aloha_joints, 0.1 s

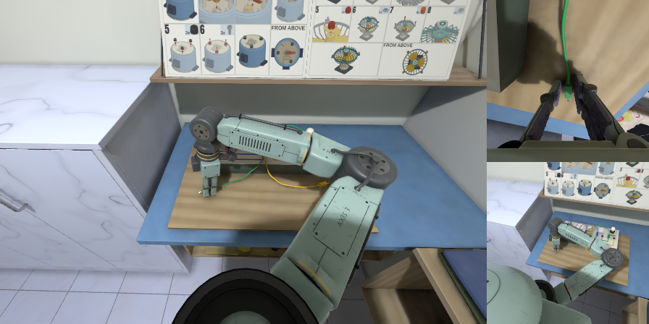R joints 47 91 -84 121 98 -89 -36, 618 126 833, -4 11 -99, -94 -35 0, 24. Torso joints 619. Base. Camera 236 2 1350, 70 2 -72, 2 -100 0
[0.814, 1.581, -1.468, 2.112, 1.702, -1.555, -0.623, 0.20, 0.619, 0.000, 0.000, 0.000]

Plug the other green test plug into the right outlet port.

[0.815, 1.579, -1.472, 2.112, 1.698, -1.553, -0.623, 0.00, 0.619, 0.000, 0.000, 0.000]
